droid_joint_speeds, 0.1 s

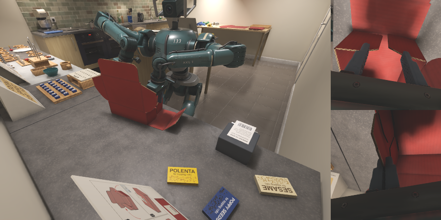R joints 121 18 -114 98 -78 88 -111, 467 -103 144, 19 -31 -93, -2 95 -32, 2. L joints 102 37 -99 98 103 -79 -32, 470 119 89, 0 -15 -99, 100 -2 0, 57. Torso joints 284. Base. Camera 979 461 480, -71 -40 -58, -49 87 -1

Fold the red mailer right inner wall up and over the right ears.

[-0.05, -0.50, -0.13, -0.29, -0.02, 0.35, 0.03, 1.00, 0.00, 0.00, 0.00, 0.01, 0.00, 0.00, 0.00, 0.48, 0.000, 0.000, 0.000, 0.00]
